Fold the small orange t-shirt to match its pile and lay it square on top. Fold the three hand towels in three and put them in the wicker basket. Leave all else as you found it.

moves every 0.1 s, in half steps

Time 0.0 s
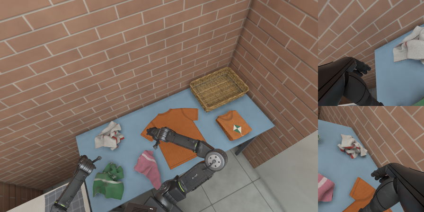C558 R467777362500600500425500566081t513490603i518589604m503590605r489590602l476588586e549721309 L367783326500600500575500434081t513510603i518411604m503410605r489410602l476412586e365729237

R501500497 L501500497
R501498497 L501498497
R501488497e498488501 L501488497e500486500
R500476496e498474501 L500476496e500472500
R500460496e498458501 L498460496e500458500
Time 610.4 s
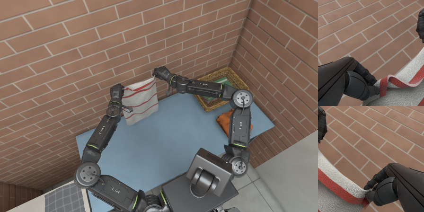C558 R480702431447568550450427546000t510535603i518545606m500545607r489539603l476540592e583692372 L434702408503568574506573432001t514470605i518456606m505457606r489460604l477460592e413684286

B488438495
B489443496
B490448497
B492454497
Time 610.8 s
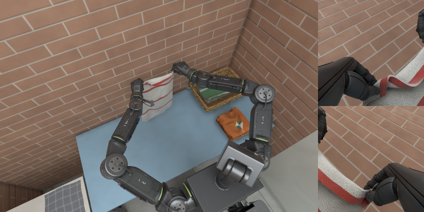C558 R506702437447568551450427547000t510535603i518545606m500545607r489539603l476540592e609692377 L460702415503568573505573432001t514470605i518456606m505457606r489460604l477460592e437684294

B493462497
B494471498
B496481499
B499490499
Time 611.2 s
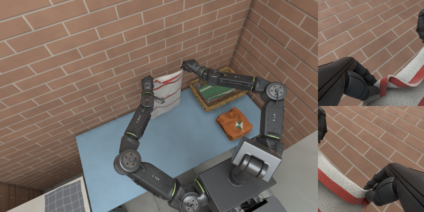C558 R518702440447568551451427547000t510535603i518545606m500545607r489539603l476540592e622692380 L472702419504568573505573432001t514470605i518456606m505457606r489460604l477460592e450684298

hold
hold
hold
hold
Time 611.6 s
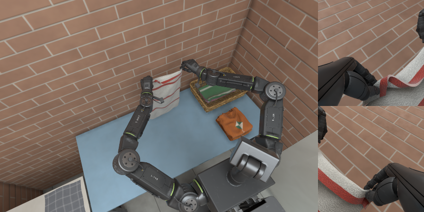C558 R517703440448568551450427547000t510535603i518545606m500545607r489539603l476540592e623692380 L471702419504568573505573432001t514470605i518456606m505457606r489460604l477460592e451684298

hold
hold
hold
hold
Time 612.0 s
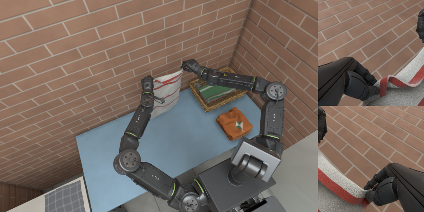C558 R518702440447568551451427547000t510535603i518545606m500545607r489539603l476540592e623692380 L472702419504568573505573432001t514470605i518456606m505457606r489460604l477460592e451684298

hold
hold
hold
hold
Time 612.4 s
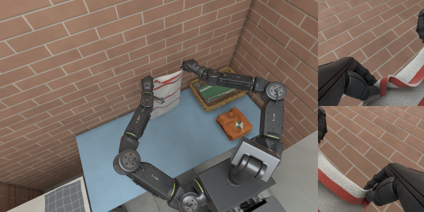C558 R518702440447568551451427547000t510535603i518545606m500545607r489539603l476540592e623692380 L472702419504568573505573432001t514470605i518456606m505457606r489460604l477460592e451684298

hold
hold
hold
hold
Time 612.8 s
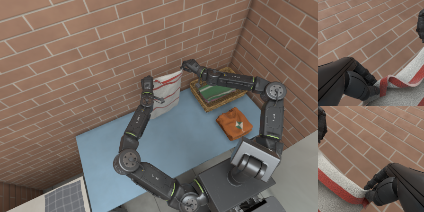C558 R518702440447568551451427547000t510535603i518545606m500545607r489539603l476540592e623692380 L471702419504568573505573432001t514470605i518456606m505457606r489460604l477460592e451684298

hold
hold
hold
hold
R498506505 L495506504501502497500
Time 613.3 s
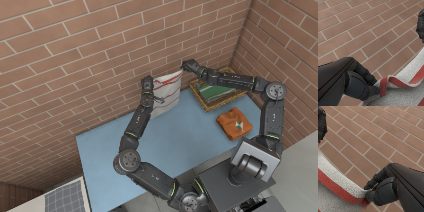C558 R518702440447568551451427547000t510535603i518545606m500545607r489539603l476540592e623692380 L472702419504568573505573432001t514470605i518456606m505457606r489460604l477460592e451684298

R493510514500498500500 L488510512501504493500
R488518526500496500500 L479518525501506488500
R483522534 L471522533502508486500
R483524539500496500500 L470524534502510486500
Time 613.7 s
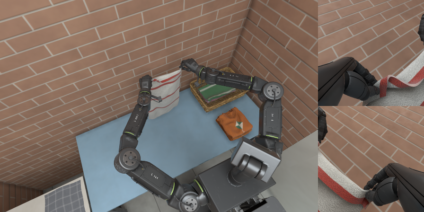C558 R516705444447568550450427546000t510535603i518545606m500545607r489539603l476540592e620694382 L469704423510567573507573432001t514470605i518456606m505457606r489460604l477460592e450688301

R484522536501496502500 L471524531502508486500
R489518527 L476520524503506488500
R493512519501498502500 L483514517502504490500
R498508510 L493508508
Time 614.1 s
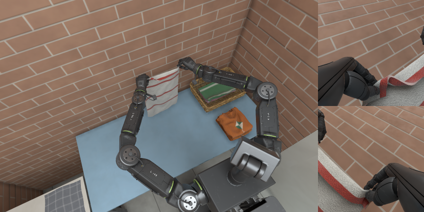C558 R513708450445568549449427545000t510535603i518545606m500545607r489539603l476540592e616696383 L464708428518565573510573432001t514470605i518456606m505457606r489460604l477460592e450695306

L498504501501502497500
hold
R501500497
hold
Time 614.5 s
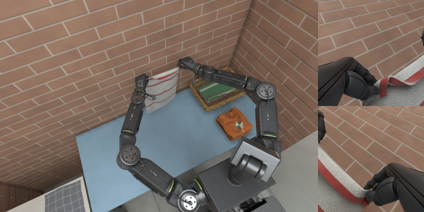C558 R513708451445568549449427545000t510535603i518545606m500545607r489539603l476540592e616697384 L464708429520565573510573432001t514470605i518456606m505457606r489460604l477460592e450696306

hold
hold
hold
hold
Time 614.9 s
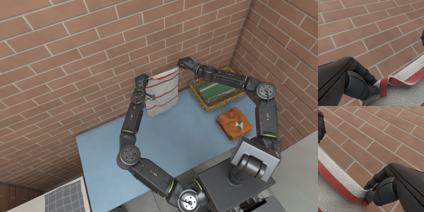C558 R513708451445568549449427545000t510535603i518545606m500545607r489539603l476540592e616697384 L464708429520565573510573432001t514470605i518456606m505457606r489460604l477460592e450696306

R502502495
hold
hold
hold
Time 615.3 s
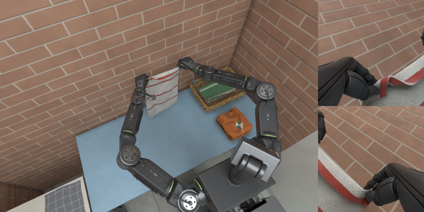C558 R513708451445568549449427545000t510535603i518545606m500545607r489539603l476540592e616697384 L464708429520565573510573432001t514470605i518456606m505457606r489460604l477460592e449696306

hold
R503500496
hold
hold
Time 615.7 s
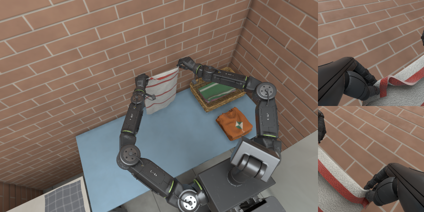C558 R513708451445568549449427545000t510535603i518545606m500545607r489539603l476540592e616697384 L464708429520565573510573432001t514470605i518456606m505457606r489460604l477460592e449696306

hold
hold
hold
hold
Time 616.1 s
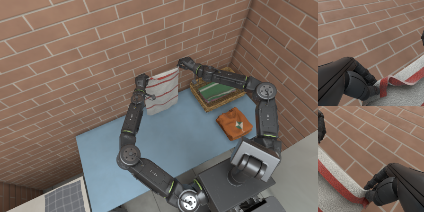C558 R513708451445568549449427545000t510535603i518545606m500545607r489539603l476540592e616697384 L464708429520565573510573432001t514470605i518456606m505457606r489460604l477460592e450696306

hold
hold
hold
hold
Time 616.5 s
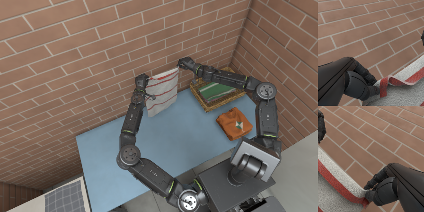C558 R513708451445568549449427545000t510535603i518545606m500545607r489539603l476540592e616697384 L464708429520565573510573432001t514470605i518456606m505457606r489460604l477460592e450696306

hold
hold
hold
hold
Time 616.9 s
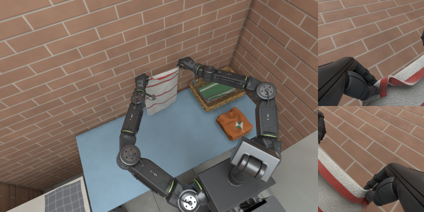C558 R513708451445568549449427545000t510535603i518545606m500545607r489539603l476540592e616697384 L464708429520565573510573432001t514470605i518456606m505457606r489460604l477460592e450696306

hold
hold
hold
hold
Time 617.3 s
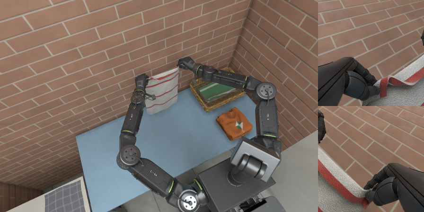C558 R513708451445568549449427545000t510535603i518545606m500545607r489539603l476540592e616697384 L464708429520565573510573432001t514470605i518456606m505457606r489460604l477460592e449696306

hold
hold
hold
hold
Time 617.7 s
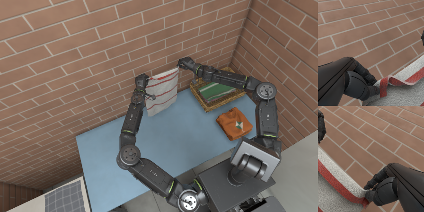C558 R513708451445568549449427545000t510535603i518545606m500545607r489539603l476540592e616697384 L464708429520565573510573432001t514470605i518456606m505457606r489460604l477460592e450696306

hold
hold
hold
hold
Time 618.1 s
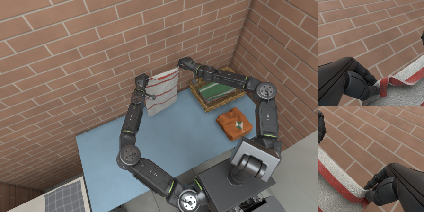C558 R513708451445568549449427545000t510535603i518545606m500545607r489539603l476540592e616697384 L464708429520565573510573432001t514470605i518456606m505457606r489460604l477460592e449696306

hold
hold
hold
hold
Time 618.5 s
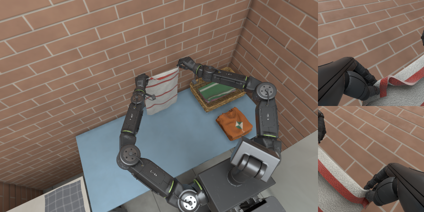C558 R513708451445568549449427545000t510535603i518545606m500545607r489539603l476540592e616697384 L464708429520565573510573432001t514470605i518456606m505457606r489460604l477460592e449696306

hold
hold
hold
hold
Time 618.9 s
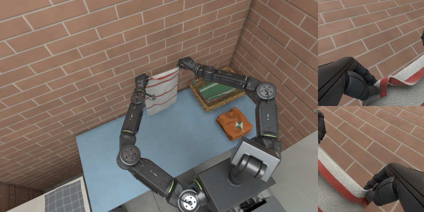C558 R513708451445568549449427545000t510535603i518545606m500545607r489539603l476540592e616697384 L464708429520565573510573432001t514470605i518456606m505457606r489460604l477460592e449696306

hold
hold
hold
hold
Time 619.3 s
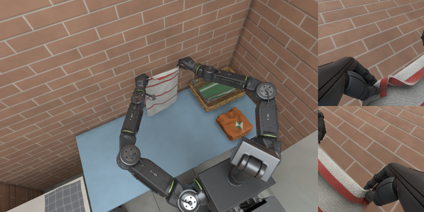C558 R513708451445568549449427545000t510535603i518545606m500545607r489539603l476540592e616697384 L464708429520565573510573432001t514470605i518456606m505457606r489460604l477460592e450696306

hold
hold
hold
R504518494 L502516495
R506536489497498499500 L505534491499500498500
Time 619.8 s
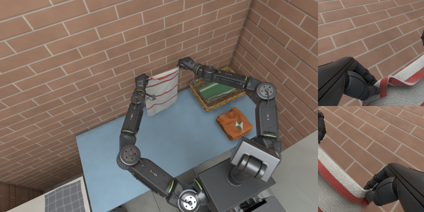C558 R513708451445568549449427545000t510535603i518545606m500545607r489539603l476540592e616697384 L464709428520565573510573433001t514470605i518456606m505457606r489460604l477460592e449696306

R510560480496498497500 L509558482497500499500
R512570470496498495500 L513570472495500498500
R519574456494500492500e529524502 L521572455490500498500
R526566442490500489500e533506495 L526566442486500498500
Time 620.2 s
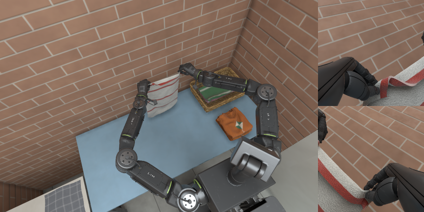C558 R515719447447571547447429546000t510535603i518545606m500545607r489539603l476540592e620704385 L466719425520567571511571430001t514470605i518456606m505457606r489460604l477460592e445703303

R533558429488500488500e540494490 L533560429483500497500
R536554421487500486500e541490488 L537556423481502498500
R536554421487498486500e538490487 L539556422481502498500
R535558424486498484500 L538558425480502496500
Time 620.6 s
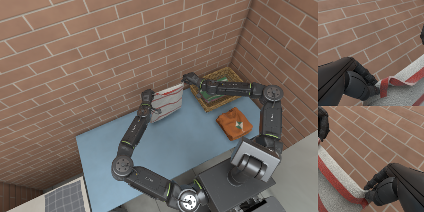C558 R520729434452577542442436551000t510535603i518545606m501545607r489539603l476540592e628703383 L472729412521573565512564424001t514471605i518456606m505457606r489460604l477460592e442702296

R532562427485498483500 L535560428479500497500e495476467
R533562429485500483500 L531562430479500497500
R531564430485500483500t506524488 L532564432477500498500
R531564430485500483500 L532566432477502498500
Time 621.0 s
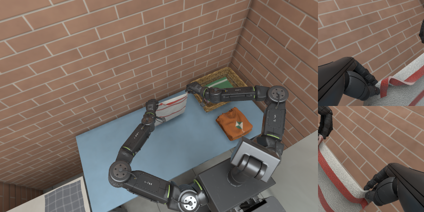C558 R526739422459584535437446556000t510535603i518545606m501545607r489539603l476540592e633704381 L477739400523580556513554417001t513471605i518456606m505457606r489460604l477460592e440701290

R532564432485500483500 L532566432477502498500
R530566433485500483500e511496495 L532566432478500495500
R530566433484500481500 L532564432476500496500
R530564433484498479500 L533566434474500497500e493510486
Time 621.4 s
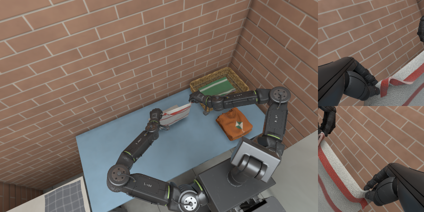C558 R531751411468590528432457560000t510535603i518545606m501544607r489539603l476540592e635704381 L483750389525586545514543411001t513471605i518456606m505457606r489460604l477460592e439702286

R530564433482498480500 L531564435471502496500e491520486
R530564433481500478500 L531566435470502497500e490528487
R528564434480500476500 L531566435469500495500e495516494
R528566434480500476500 L533566434470500497500e496514497
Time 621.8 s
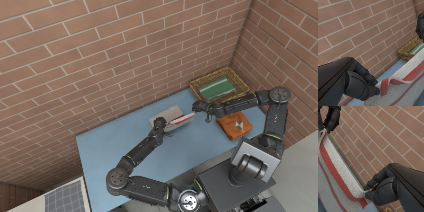C558 R537761399479596518428473564000t510535603i518545606m501544607r489539603l476540592e635704381 L488762377527591530515527405001t513471605i518457606m505458606r489460604l477460592e437706283

R528566434480498476500 L531566435470500497500e497516499
R531568435480500476500 L532568436470502497500e496518502
R530568437480500476500 L530568437469500495500e498518505
R528568438478500477500 L531570439469500495500e497524508
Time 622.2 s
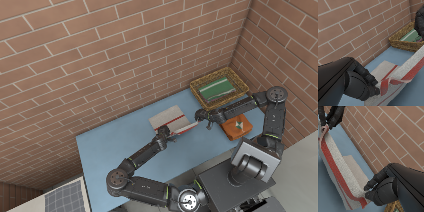C558 R542773388492599507425490566000t510535603i518545606m501544607r489539603l476540592e633705382 L493773366529595514515510402001t513471605i518457606m505458606r489459604l477460592e436710283

R528570438477500475500 L529570440469500495500e498524510
R527570439479500474500 L529570440467502496500
R526568442480500476500 L526568443470502497500
R523562450481500478500 L523562450471500496500
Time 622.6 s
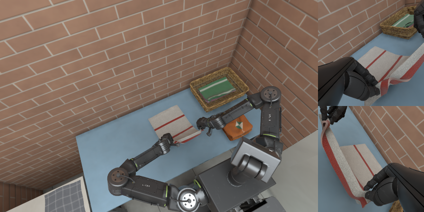C558 R546785377507600494425509566000t510535604i518545606m501544607r489539603l476540592e628708384 L498785356532595496515491401001t513471605i518457606m505458606r489459604l477460592e436714285

R520550458485498483500 L519552460477500498500e502526514
R516538468490498487500 L515540471483500497500i498517492
R510524480494500492500 L509524482
L504512489496500500500
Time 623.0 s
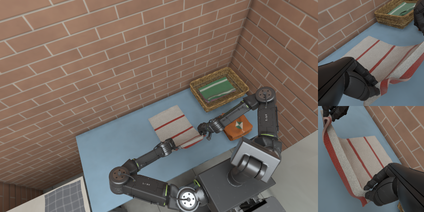C558 R549792371515598487426520564000t510535604i518545606m501544606r489539603l476540592e624710385 L501792350534593486514480403001t513471605i518458606m505458606r489459604l477460592e436718287

hold
L501502497
hold
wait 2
R497510508499500498500 L497514504498500501500
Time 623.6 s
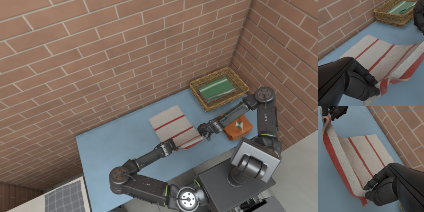C558 R550792371516598486427521565000t510535604i518545606m501544606r489539603l476540592e623710386 L501792349534593485514479403001t513471605i518458606m505458606r489459604l477460592e436718287

R492522517496500497500 L495530509496498502500
R483538530496502495500e484522508 L492548517492498502500
R479546541495502494500e477530508 L489558527488496503500m499510495
R475550549494502492500e468530508 L484560536486498502500
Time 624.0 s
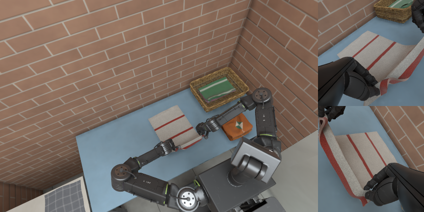C558 R547797375518597483428525565000t510535604i518545606m501544606r489539603l476540592e621714387 L500799351534592481515475404001t513472605i518458606m506458606r489459604l477460592e438721292

R473548555491502491500 L480554542486498502500
R470544558491502491500 L475544549487498501500
R466540560491502491500 L471538556488498503500e520514543
R465538563492502493500 L468536559486498504500e521516545
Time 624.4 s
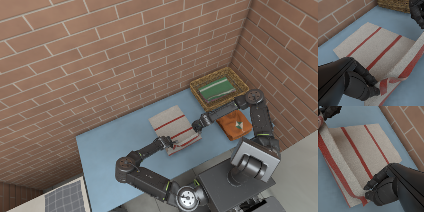C558 R543805384524594477430533564000t510535604i518545606m501544606r489539603l476540592e613718388 L496807359533591474516467407001t513472605i518458605m507458606r489459604l477460592e441722300

R465538563491504491500 L468536559486498504500
R467540562491504491500 L470538558486498502500
R469542561491504491500 L470538558486498502500
R469544561491504491500 L471542556484496503500
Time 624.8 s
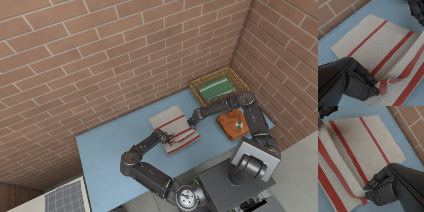C558 R537812394529591471434541563000t510534604i518545606m501544606r489539603l476540592e604723388 L491813369532588465517458411001t513472605i518458605m507458606r489459604l477460592e445726308

R470544558491506491500 L472542553484496503500
R474546552493506490500 L476542547486496502500
R479544545493508490500 L478540541487494501500
R483540534494506492500 L482534533489494501500
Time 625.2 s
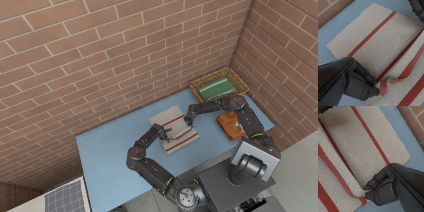C558 R532819403534587464439549562000t510534604i518545606m501544606r489539603l476540592e595731387 L487820377533584458520450416001t513472606i518458605m507458606r489459604l477460592e452732316

R488530526495506494500 L487528524492496502500
R493520514
hold
hold
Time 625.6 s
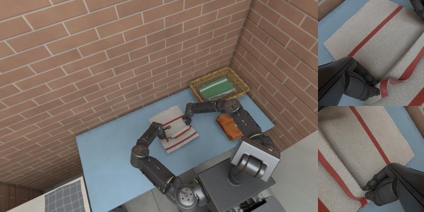C558 R531823406536585461442553562000t510534604i518545606m501544606r489539603l476540592e590736385 L485823380533583455521447418001t513472606i518458605m507458606r489459604l477460592e455736319

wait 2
L500502500
Rt506524488
Rt505516493i498489496m503495497r499504500l499504500 Lt502477491i499509496m497504497r500498499l498496501
R504498498t503500499i499503499m502505499r500509500l499510501 L501498497t501494497i500495500m497495499r500491500l498489501
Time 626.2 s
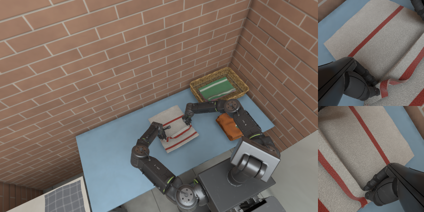C558 R531823406536585461442553562000t510534604i518545606m501544606r489540603l476540592e590736385 L485823380533583455521447418001t513472606i518458605m506457606r489459604l477460592e455736319

R504496498t503488500i500511499m502512499r500516501l500518500 L501496497501500502500t500506499i500486501m498487499r500485499l500482500
R504494500t503486501i500512499m501513499r500516501l500515500 L501494497t500508499i500486500m499486499r501488499l501484500
R504494498503500501500t502485501i500513499m501510499r500510499l501508499 L502496499502500504500t500510500i500486499m499487499l501491499
Rt500494501i500506500m501504500r500505499l501505499 L502496499t500505500i500494499m499495500r501495499l501496499
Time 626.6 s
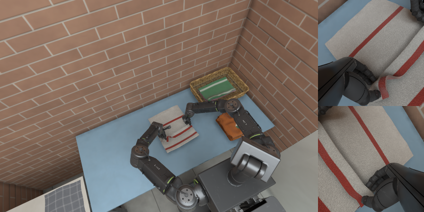C558 R531822406536585462442552563023t513522604i518557605m503557605r489556603l476557592e590735385 L485823380532584456522448418022t512478604i518444606m504443605r489445603l477442592e455735319

R502498499t500499500i500501500 L502496499t500501500i500498500
R502498499m500499500 Li500501500r500498500
Lm500501500
hold
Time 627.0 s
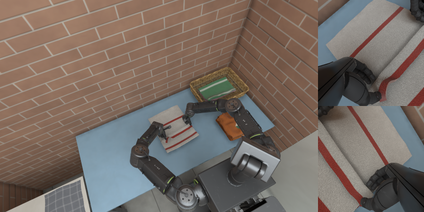C558 R531822407535586462442552563024t513521604i518558605m504558605r489558602l477560592e591735386 L485822380532584456522448417025t513479604i518442605m503442605r490442602l477440591e455734319

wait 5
R502500499
hold
hold
R495498509505500506500 L495496509507504506500
R487494519512500512500e501488502 L490490520514506511500e504480509
R484488527517500517500 L487484528519506517500
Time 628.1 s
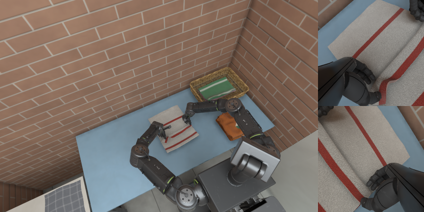C558 R530821408533587464441548564024t513521604i518558605m503558605r489558602l477560592e591734386 L484821382529586458522451415025t513479604i518442605m503442605r490442602l477440591e455733319

R484484527519500517500 L487482528520504519500
R486478526520502519500 L486478526523504520500
R485476520519502517500 L487476524522504518500
R491482513513502514500 L492482515518502514500
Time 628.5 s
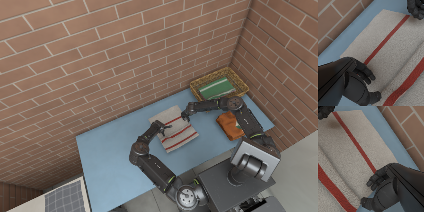C558 R527818413523594475437535569024t513521604i518558605m503558605r489558602l477560592e593731387 L481818387518593469525465410025t513479604i518442605m503442605r490442602l477440591e455729320

hold
R500498500
hold
hold
